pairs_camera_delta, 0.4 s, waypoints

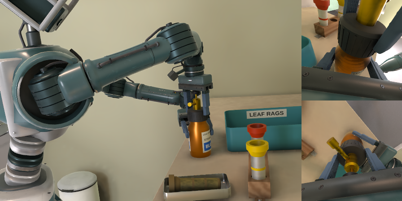R 157 32 1192, 11 97 21, -67 -9 74, 65. L 165 109 1206, 10 53 -84, -99 11 -5, 72. Base. Camera 1280, -11 -97 -21

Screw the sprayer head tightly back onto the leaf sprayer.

R: position x=-1 y=+0 z=+0 rotation rx=+5.4 ry=+47.6 rz=+10.6 grip=-10 | L: position x=+0 y=+0 z=+0 rotation rx=+0.0 ry=-0.2 rz=-0.3 grip=-10 | base forward=+0 left=+0 turn_left=+0.0
